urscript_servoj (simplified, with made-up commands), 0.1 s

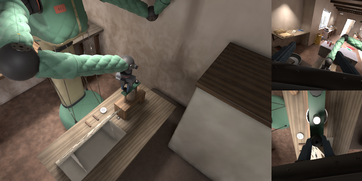R joints 98 29 -121 113 -95 62 -16, 656 -39 266, 0 -1 -100, 98 18 0, 28. L joints 47 44 9 108 -70 78 -20, 702 409 855, 41 -91 -7, -91 -42 0, 110. Torso joints 880. Camera 1096 -593 1084, -35 54 -76, 79 60 6
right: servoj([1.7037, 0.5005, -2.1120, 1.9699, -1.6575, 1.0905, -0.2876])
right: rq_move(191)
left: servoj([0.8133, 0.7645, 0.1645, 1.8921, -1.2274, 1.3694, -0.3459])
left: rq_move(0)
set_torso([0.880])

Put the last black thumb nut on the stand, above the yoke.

right: servoj([1.6970, 0.5004, -2.1140, 1.9679, -1.6651, 1.0853, -0.2860])
right: rq_move(254)
